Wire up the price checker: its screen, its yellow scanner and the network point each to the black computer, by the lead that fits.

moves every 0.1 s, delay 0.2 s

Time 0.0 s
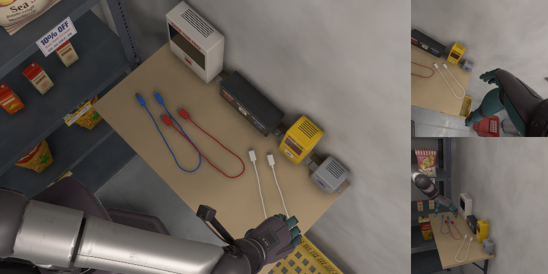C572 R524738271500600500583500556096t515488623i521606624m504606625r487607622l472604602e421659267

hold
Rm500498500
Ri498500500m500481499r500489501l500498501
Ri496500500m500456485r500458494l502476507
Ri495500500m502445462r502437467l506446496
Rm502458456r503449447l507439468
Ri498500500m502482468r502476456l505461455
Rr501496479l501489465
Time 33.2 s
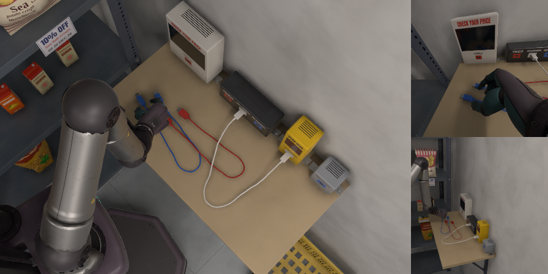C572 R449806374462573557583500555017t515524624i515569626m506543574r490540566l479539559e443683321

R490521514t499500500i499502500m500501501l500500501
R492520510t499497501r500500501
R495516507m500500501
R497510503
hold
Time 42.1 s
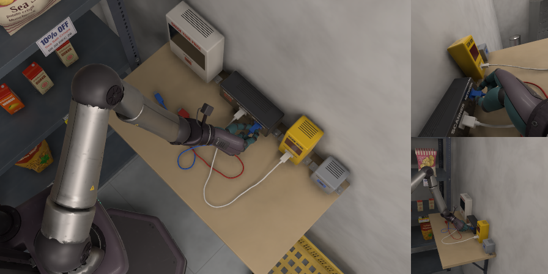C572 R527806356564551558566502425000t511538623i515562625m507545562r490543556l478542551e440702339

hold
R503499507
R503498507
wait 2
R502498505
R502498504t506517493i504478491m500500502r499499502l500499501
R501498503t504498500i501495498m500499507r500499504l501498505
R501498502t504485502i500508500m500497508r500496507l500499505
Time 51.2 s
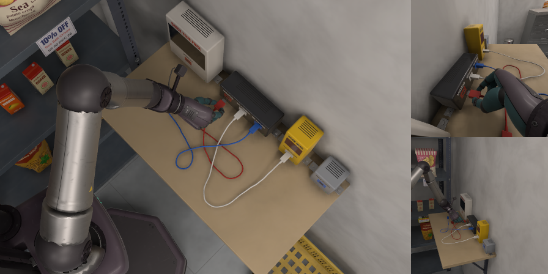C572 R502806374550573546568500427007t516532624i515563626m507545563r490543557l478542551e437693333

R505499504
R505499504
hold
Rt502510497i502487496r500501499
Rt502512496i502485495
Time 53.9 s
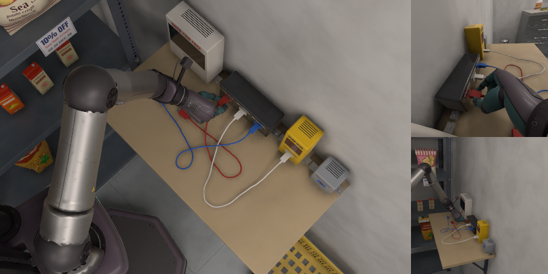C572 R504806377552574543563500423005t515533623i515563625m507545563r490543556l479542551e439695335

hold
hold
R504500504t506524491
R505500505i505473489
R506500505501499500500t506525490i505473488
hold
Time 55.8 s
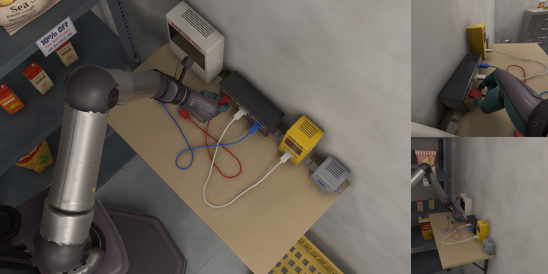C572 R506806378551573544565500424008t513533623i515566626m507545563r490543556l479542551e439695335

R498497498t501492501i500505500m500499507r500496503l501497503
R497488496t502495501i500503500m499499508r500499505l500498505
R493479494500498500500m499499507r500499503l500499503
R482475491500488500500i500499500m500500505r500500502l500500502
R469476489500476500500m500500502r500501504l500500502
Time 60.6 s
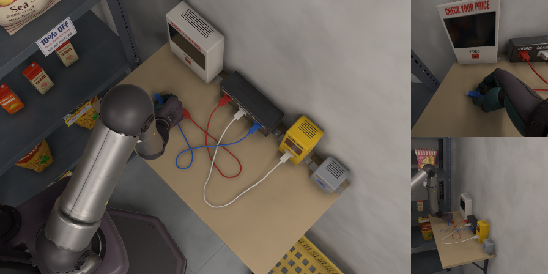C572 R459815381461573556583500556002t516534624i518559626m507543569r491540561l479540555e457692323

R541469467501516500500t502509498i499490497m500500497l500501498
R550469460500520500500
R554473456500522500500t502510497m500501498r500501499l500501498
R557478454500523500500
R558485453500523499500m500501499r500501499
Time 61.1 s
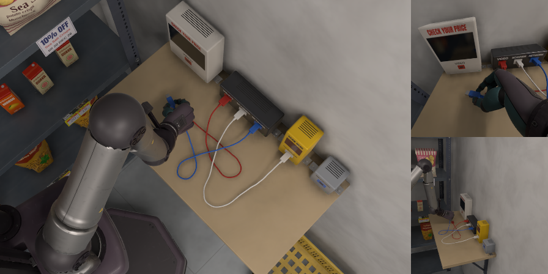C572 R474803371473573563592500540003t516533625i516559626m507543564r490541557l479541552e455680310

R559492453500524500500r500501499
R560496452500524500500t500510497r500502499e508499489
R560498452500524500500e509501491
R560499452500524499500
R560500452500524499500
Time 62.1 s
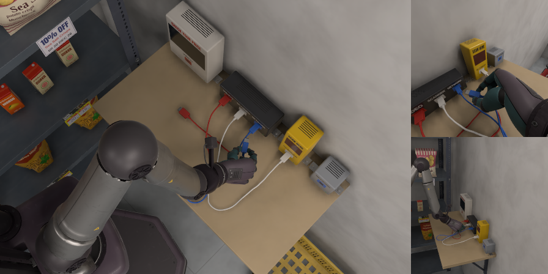C572 R525798332518573566596500472004t517533625i515560626m507545563r490543556l478542551e463679299

R560506455500524500500t501515495i503485494e516518511
R558511457499523500500t501517494i503483494
R554517461499522500500t501519493i503482493
R546519467500518499500t501521492i503480492
R536517475500514499500t501520493
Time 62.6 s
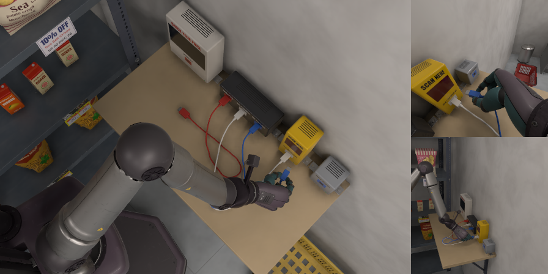C572 R549800315538573557583501444003t517534624i516559626m507545563r490543556l478542551e468684301

R523511483500509499500i504479492
R512505491t501514496i503485495
Rt500509498i501490497
R500500498499501500500t500509497
hold
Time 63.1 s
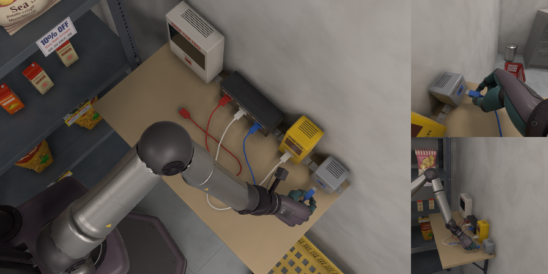C572 R564806305548573549571500429003t517534625i517559626m507545563r490543556l478542551e476694306

R499500500
hold
hold
hold
hold
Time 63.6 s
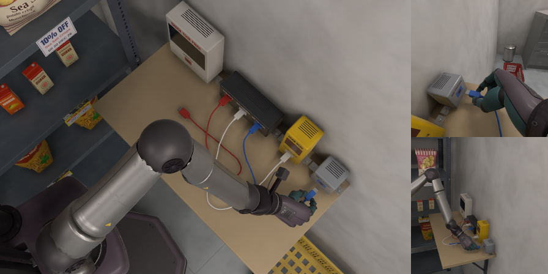C572 R564806304549573548570500429004t516533624i516559626m507545563r490543556l478542551e475694307

R503500504
R507501508500501500500t500511497i502489496
R509501510
R509500509
R507500507
R506500506
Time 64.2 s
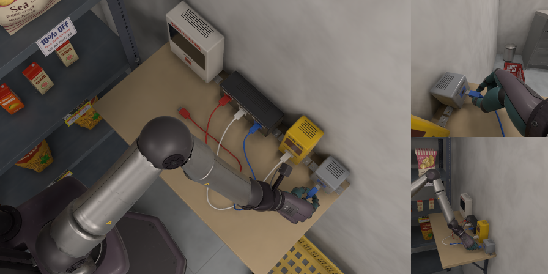C572 R567807307549573547570500428004t516533624i516559625m507545563r490543556l478542551e475696309

hold
hold
Rt501513496i502488496
Rt501515495i502486495
Rt502518494i503484494
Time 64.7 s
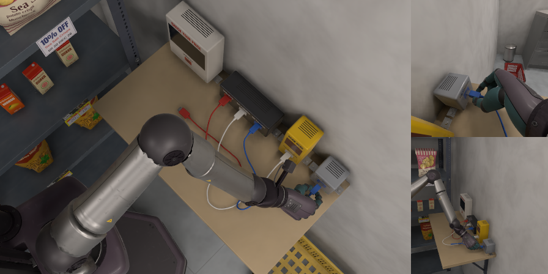C572 R568807309549573547570500428004t516533624i516559625m507545563r490543556l478542551e475697311

Rt502520493i503481493
R501499501t503526490i505475489
R502499503501501500500t503528488i505473487
R503498505501502500500t504528488i506472487
R504498507
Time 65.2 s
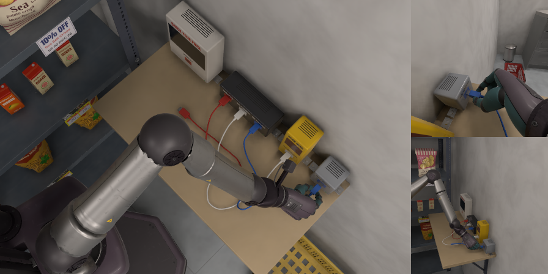C572 R569807309549573547569500428002t515534624i516559625m507545563r490543556l478542551e475698311

R504498508500502499500
R504499508500502499500
R504499508500502499500
R504499508
R504498508
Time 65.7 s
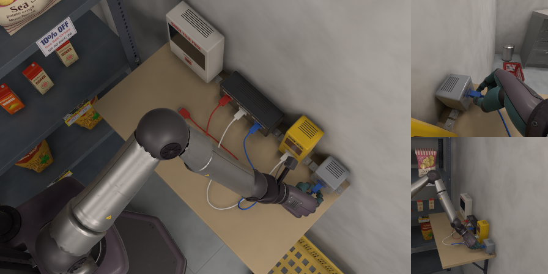C572 R570807310551573545567500425002t514535624i516559626m507545563r490543556l478542551e473699315

hold
hold
hold
hold
Rt507526489
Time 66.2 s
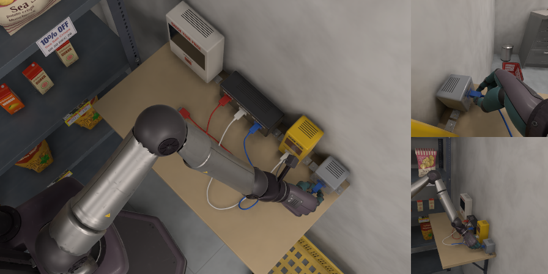C572 R570806311551574545566500425002t514535624i515560626m507545563r490543556l478542551e472700317

R502500506501499499500t507528488i506469485
R502500505504499496500t507530487i506468484
R502500505508499492500i507468484
R501500506511499489500t507530486
R501500507512499487500
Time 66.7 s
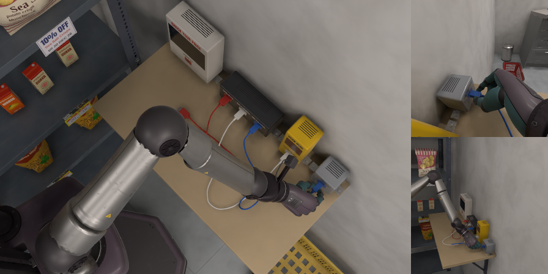C572 R570807311553570547566500425002t515535624i516560626m507545563r490543556l478542551e474700315

R501500508513499487500
R501500509513499488500
R503499508510498491500
R506497507
R506496508
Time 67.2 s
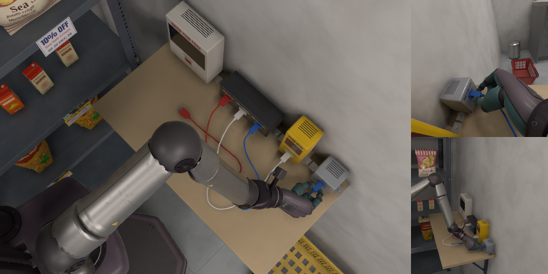C572 R570807311563553556566502425001t515536624i515560626m507545563r490543556l478542551e481703308

R505495509
R504497510501499498500t505530486
R504499510
R504500510
hold
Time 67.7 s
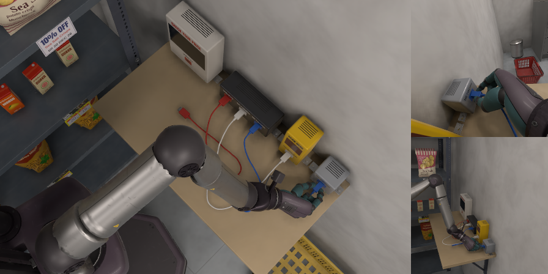C572 R570807311564551557566502425001t512537623i515560626m507545563r490543556l478542551e481703308

R504498509
R504496509
R504495510
hold
R504498510
R504500510
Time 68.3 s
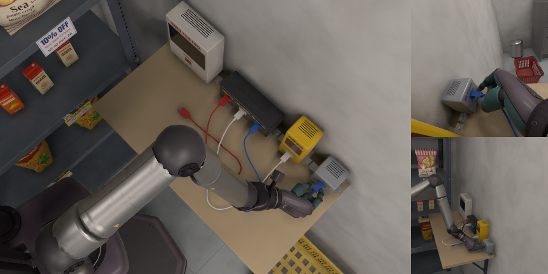C572 R570807312564551557566502425001t512537623i515561626m507545563r490543556l478542551e481703308

hold
hold
R504498509
hold
R504497509
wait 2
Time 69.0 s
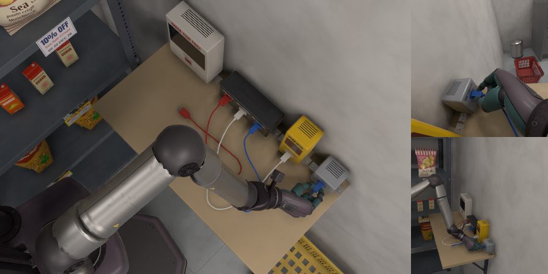C572 R571806312564551557566502425001t511537623i515561626m507545563r490543556l478542551e481703308

R503498508t505522491i505474489
R501498506t502508498i502491498e499501504
R501498505t500499500i500501500
R500498504t501496500i500502500
Rt501494500i500503499
R498497500t502486501i500509499m500499505r500498504l500499504
R496488498t502488501i500509498m500499504r500499504l500499503
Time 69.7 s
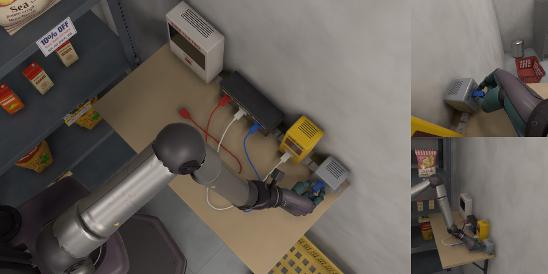C572 R571806313564550558567501426004t511536623i515565627m507545563r490543556l478542551e481703309

R492479497500499500500t503491501m500498508r500498507l501498506
R478476501498492501500i500501500m500500506l500500503
R463478508496485502500m500500506r500500503l500500503
R448484515495477503500r500500502l500500502
R439489522494472504500i500498500r500500502
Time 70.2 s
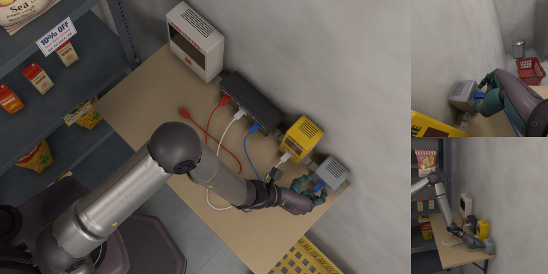C572 R568801313562551560569501427021t514522624i515575625m507543571r490541563l479540556e479698307

R435494527493469504500i500499500
R435496531493468503500r500500502l500500501e485479487
R437497537493466502500e486484491
R439498542494465502500e487487494
R442498545494464501500l501499501
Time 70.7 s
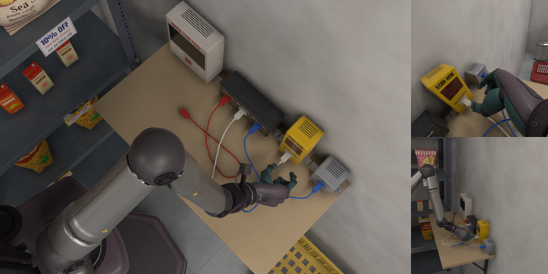C572 R541797324531560574592499462021t515521624i515573625m507543574r490541566l478540559e471685299

R443498547494463500500
R443500548494463500500
R443502548494463499500
R442507546494464499500
R443511544495464499500e499506514
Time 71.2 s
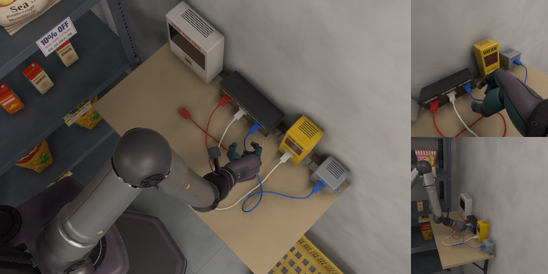C572 R515797344491567573599499513021t515521624i515573625m507543574r490541566l479539560e466681298

R444516540496466499500
R449518535497469499500
R458516527498475499500
R469512519499482499500
R481506511499489500500
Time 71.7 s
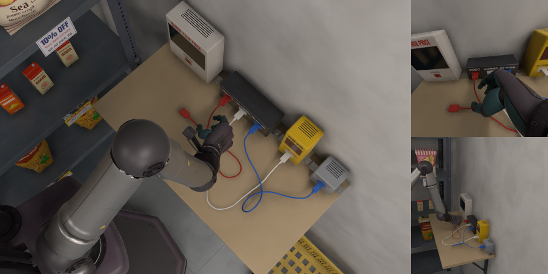C572 R493802359462572558584500554021t515521624i515573625m507543574r490541566l479539560e466683303

hold
hold
hold
hold
R495506504500499500500t500503500i500496500
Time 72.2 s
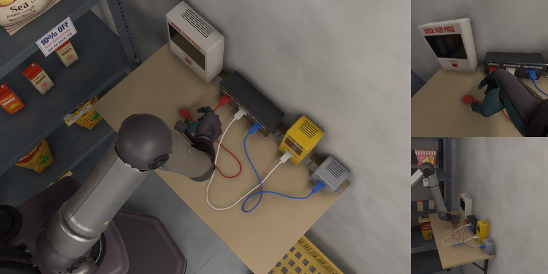C572 R485805364454573550574500568021t515521624i515573625m507543574r490541566l479539560e467686306

R490513508500498500500t501513497i501487497m500500498r500500498l500501498
R486520511500497500500t501505499i501494499m499500500r500500499l500500499
R486522512501497499500t500498501i500502501m499500501l500500501
R489520509i499506502r500500501l500500501
R492516506l500500501
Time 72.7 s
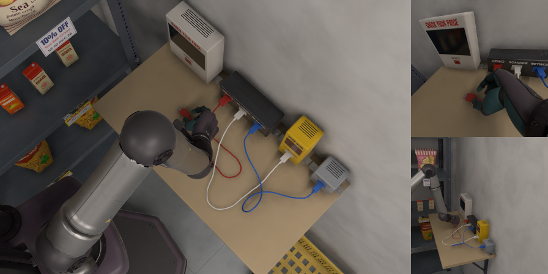C572 R482810367452573549572501570009t515529623i516564624m506543573r490541565l479539558e468689309

R496510502500499500500t500499500
hold
hold
hold
Rt499505500i500494500
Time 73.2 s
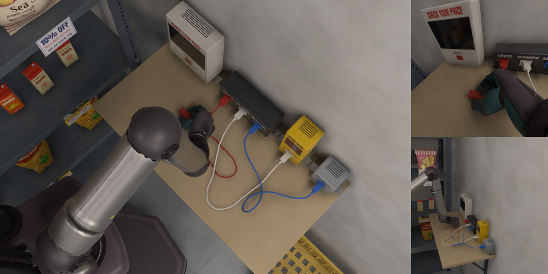C572 R479815370452573548570500571017t516524624i515569626m506543574r490541566l479539560e470694313

hold
Rt499505500i500493500
Rt499505500i500493500
Rt499505500i500493500
Rt499505500i501492499
Rt499507498i501490497r500500499l500500499
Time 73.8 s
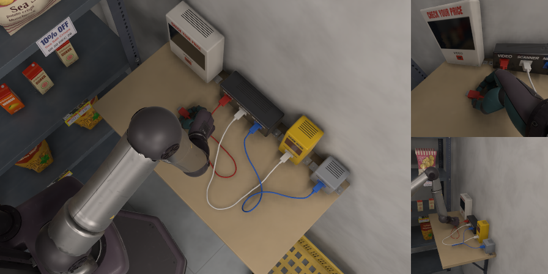C572 R479815370452573548570499571010t516529625i515563626m506543574r490541566l479539560e470694313

Rt500514496i502483495m500500497r500500497l500500497
Rt500519494i503479492l501500497
Rt501519494m501500497r500500497
R499499498m501500497r499500497l501501497
R498490499500502500500m500500497
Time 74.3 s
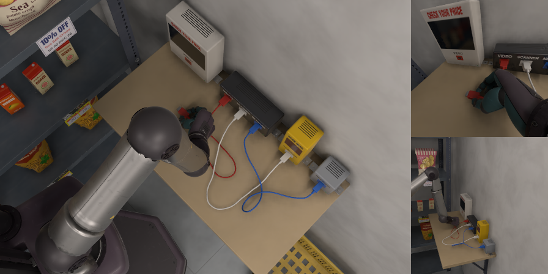C572 R479815370452573548570499571007t516530625i515560626m506543572r491541563l479539557e470694313

R498479502500506500500m500500497r500500497
R496466508500515500500m500500497r500501497l500500498
R493460514500524500500t500514496i502485495m500500497l500500498e454465500
R489462519500531500500t500510498i502489497m500500497r500501497l500500498e442467508
R487469521500534500500t500512497i502488496m500500497l500501498e435474516
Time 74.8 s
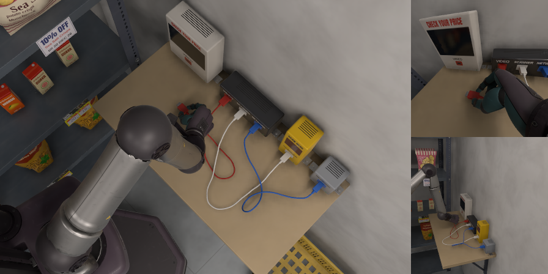C572 R479808372457573553577500564007t516529625i515560626m507544567r490541559l479540554e466689311

R487480521500535500500t500514496i502486495r500501498e433485523
R487490520500535500500t501517495i503484494m500501498
R487496519500534500500t501518495i503482494r499501499l500501499
R487498518500533500500t502520494i503481493m500501499
R488499518500531500500
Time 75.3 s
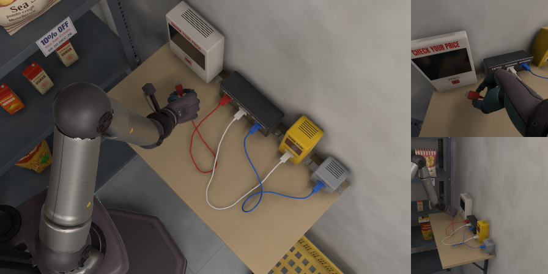C572 R475798382489573567599500516008t515529625i516560626m507544563r490542556l478541551e435679320

R488499517501530500500t502519494e431516523
R488499518501528500500e441517519
R488499520501529500500e465516516
R488501523501531500500e490517516
R489508523500534500500t502515496i503484495
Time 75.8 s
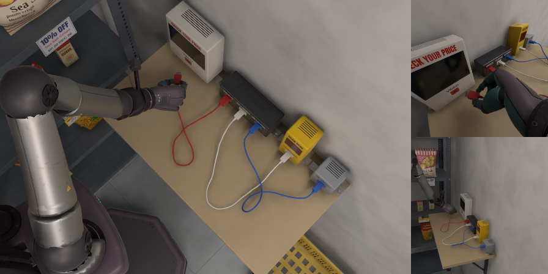C572 R472797390518573566596500474008t515530625i515560626m507545563r490543556l478542551e411684329

R491517524499534501500t501510498i502489497
R493522523499531502500
R496522519499524502500m500500501r500500501l500499501
R498517513500517501500
hold
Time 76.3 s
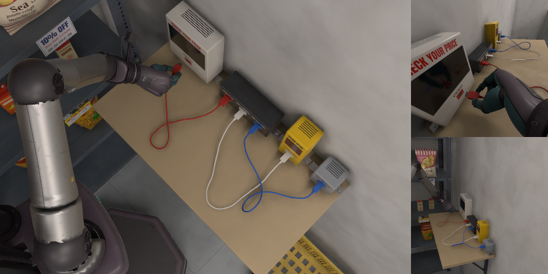C572 R470803400545573552576500435008t515529625i516560627m507545563r490543556l478542551e413697339

hold
hold
hold
R504500502500502500500
R509500505500503500500t502513497i502487496
R510500506500503500500t502514496m500500499r500500499
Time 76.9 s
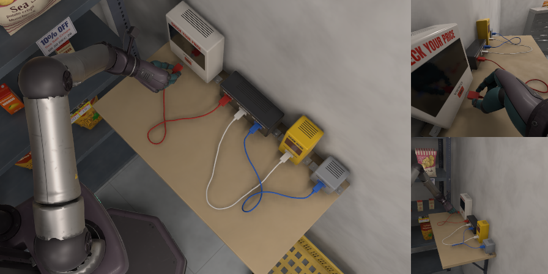C572 R470806402549573548570500429008t515529625i516560627m507545564r490542557l478541552e414701342

R509500506l501501499
R507499505r500501499
R506499504i502486495
R504499503
Rt503514496i502485495
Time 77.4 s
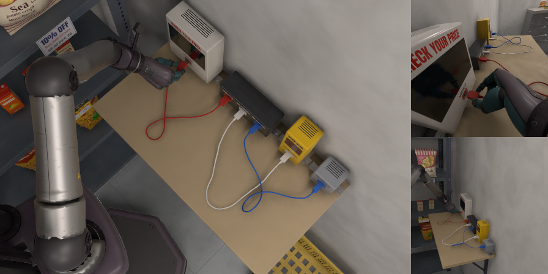C572 R473806405550573546568500427008t515530625i516560627m507545563r490543556l478542551e417703344

Rt504516495i502483494
Rt504518495i503481493
Rt504520494i503479492
Rt505522493i504477491
Rt505523492i504476490
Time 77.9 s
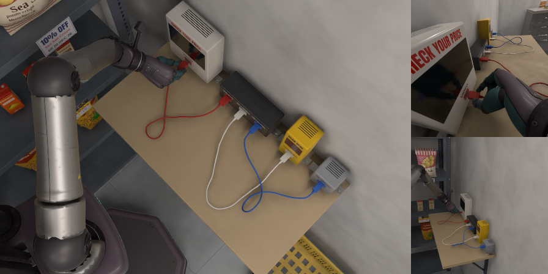C572 R474806405550573546568500427007t514530625i516560626m507545563r490543556l478542551e417704344

R502499501t505522493i504477491
R502498502
R501499503501499500500t506520494i497476490
R501499503
R501499503501498500500t509519494i499477490
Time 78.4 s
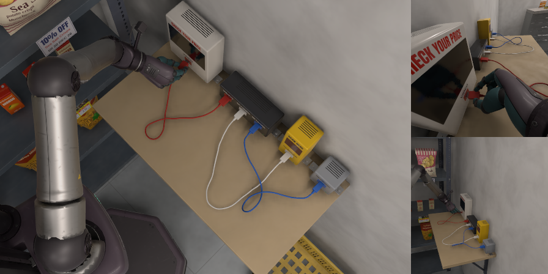C572 R474806405550573546568500426006t513531624i521560627m507545563r490543556l478542551e417704344

Ri496476490
R501499504t510519494i493476489
Rt510514495
Rt501514495i500480492
hold
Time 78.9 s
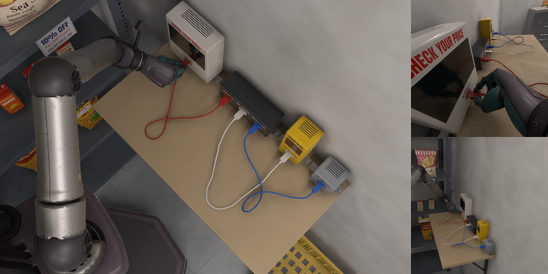C572 R474806406549573547569500428001t518536623i518558626m507545563r490543556l478542551e417704344

hold
Rt499509497i503485494
Rt500504499i502490496
Rt500506499i502488496
R500499500t500510497i502486495
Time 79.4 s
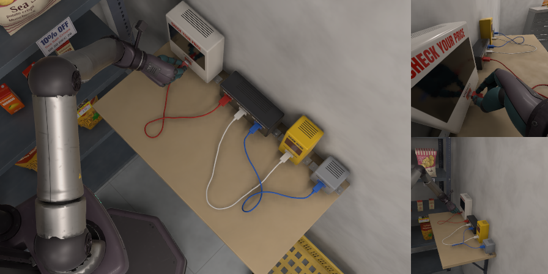C572 R474806407549573547569500428001t518536623i516558626m507545563r490543556l478542551e417704344

R501499502t501512496
R503499503i502486495
R504499504t501515495i503482493
R504500504t502517494i504479491
R504500504t503519493i504476490
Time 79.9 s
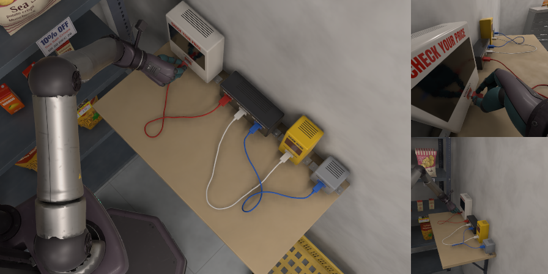C572 R475806407549573547569500428001t517535624i516558626m507545563r490543556l478542551e418705344

R504500504t505522491i505474488
R503500503t502523490i505474487
Rt502524489i504473486
Rt503525489i505474486
hold
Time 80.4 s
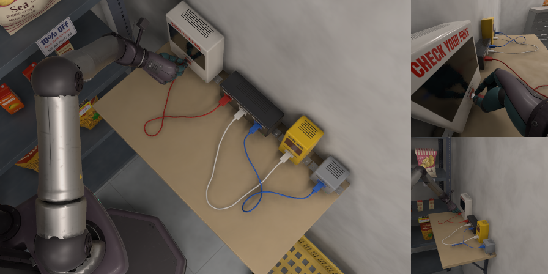C572 R475806409549573547569501428000t515536623i517554625m507545563r490543556l478542551e418705345

hold
R503500500500499500500t504522491i504478489
R504500500500498500500t504519493i504481491
R505500501500497500500t503517494i503483492
R505501500500497500500t504516494i503484493
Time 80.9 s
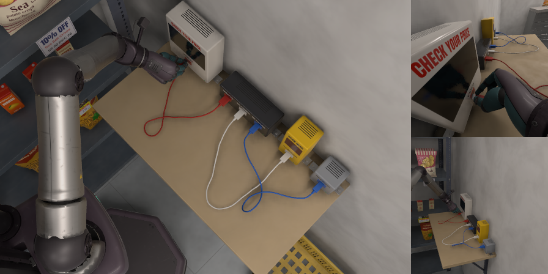C572 R476806409549573548569501428000t513536624i517554625m507545563r490543556l478542551e419705345

R505501500500497500500t504515495i503485494
Rt504514495i500487494
Rt503510497
Rt502500502i498504503m499499511r500497510l501497509
Ri499503503
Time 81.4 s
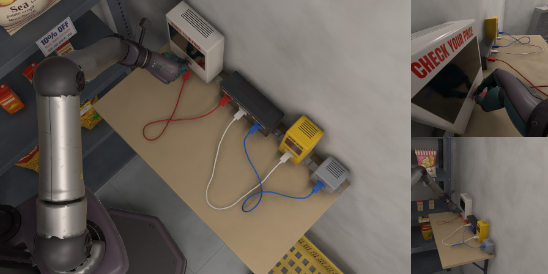C572 R477806410547573549572500430000t513540622i519548623m507545563r490543556l478542551e419705345

R499499499t503502502i500501502
Rt502504501i500499500m500500503l500500502
Rt502505498i501494498
R499492497t501501498i500498499
R497481495500499500500t501491499i499508500
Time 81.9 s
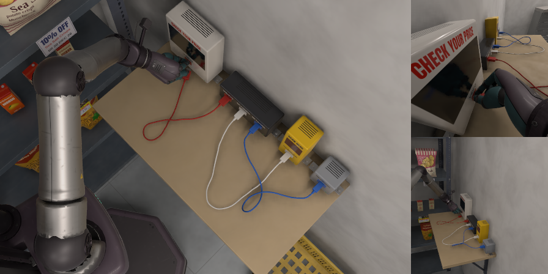C572 R477806410547573549572500431000t514539625i517552626m506544574r490540566l479539560e419705345

R494475491495492500500t501484500i499519500
R492475487489482499500t501483500i499520500
R492481485483472497500i499514500
R492488484479467495500t500495500
R492493484478465493500
